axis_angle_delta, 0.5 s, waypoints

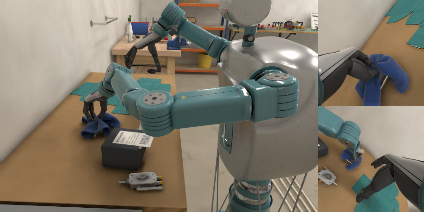R 456 -122 1075, 0 0 -100, 100 0 0, 96, tips 15 -12 123, 21 106 124, 4 106 125. L 629 -33 890, 2 0 -100, -94 34 -2, 5, tips 20 -40 122, 22 -61 126, 4 -59 124. Base. Camera 385 844 1331, 1 -92 -40, -100 -2 2

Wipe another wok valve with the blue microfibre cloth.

right position: 0.0 0.0 0.0
left position: -0.5 3.0 -0.1; rotation: 0.54 -0.79 0.29 0.1; gripper: 0.0; thumb: -0.1 -2.5 -1.2; index: -0.2 2.2 -0.9; middle: 0.1 0.8 -0.4
base: 0.0 0.0 0.0
